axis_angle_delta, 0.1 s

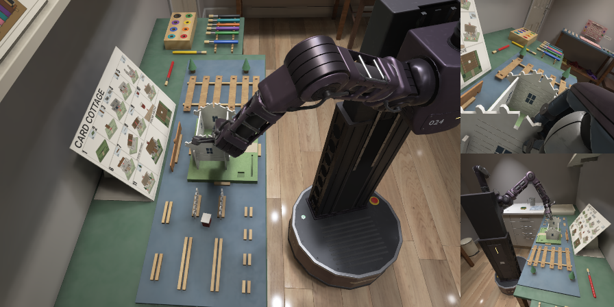R -35 -574 158, -21 -25 -94, -94 31 13, 0, tips 13 34 104, 20 44 105, 6 44 104, -9 35 47, -18 35 43. Base. Camera 558 -627 877, -60 9 -80, 21 98 -5

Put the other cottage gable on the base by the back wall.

position: 0.0 0.0 -2.7; rotation: -0.60 -0.79 -0.12 0.1; thumb: 0.6 3.4 -2.2; index: -0.5 -2.0 -1.1; middle: -0.2 -1.7 -1.1; ring: 0.0 0.0 0.0; little: 0.1 -0.1 0.1
base: 0.0 0.0 0.0
